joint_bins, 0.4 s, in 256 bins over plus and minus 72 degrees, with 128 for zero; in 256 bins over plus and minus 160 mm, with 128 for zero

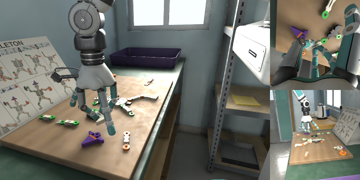R joints -20 38 111 0 31 136, 520 171 75, 0 0 -100, -43 -90 0, 13, tips 0 -15 146, 102 -34 137, 8 12 146, -7 11 147, -102 -33 138. Torso joints 712. Base. Camera 270 527 325, 33 -86 -39, -94 -35 -4

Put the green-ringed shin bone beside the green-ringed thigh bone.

141 117 158 127 109 71 0 128 128 128 128 128 128 128 128 128 128 128 128 128 128 128 128 128 128 128
